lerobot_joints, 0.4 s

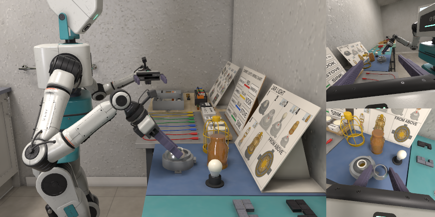R joints -24 33 41 137 -132 82 3, 390 -443 90, 68 -5 -73, -6 -100 1, 60. L joints 29 38 -11 93 -54 85 -64, 448 130 239, -7 -100 -7, -100 7 1, 128. Torso joints 380. Camera 103 -1356 475, 25 94 -24, 96 -27 -2
{"right_j1.pos": -23.8, "right_j2.pos": 32.5, "right_j3.pos": 41.2, "right_j4.pos": 136.8, "right_j5.pos": -132.3, "right_j6.pos": 82.1, "right_j7.pos": 3.5, "right_grip.pos": 47, "left_j1.pos": 29.3, "left_j2.pos": 37.7, "left_j3.pos": -11.0, "left_j4.pos": 92.5, "left_j5.pos": -54.1, "left_j6.pos": 84.9, "left_j7.pos": -64.5, "left_grip.pos": 100, "t1.pos": 380.3}

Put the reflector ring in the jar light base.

{"right_j1.pos": -17.2, "right_j2.pos": 37.1, "right_j3.pos": 31.0, "right_j4.pos": 136.6, "right_j5.pos": -128.6, "right_j6.pos": 82.3, "right_j7.pos": 1.4, "right_grip.pos": 45, "left_j1.pos": 29.3, "left_j2.pos": 37.7, "left_j3.pos": -11.0, "left_j4.pos": 92.6, "left_j5.pos": -54.2, "left_j6.pos": 84.9, "left_j7.pos": -64.5, "left_grip.pos": 100, "t1.pos": 380.5}
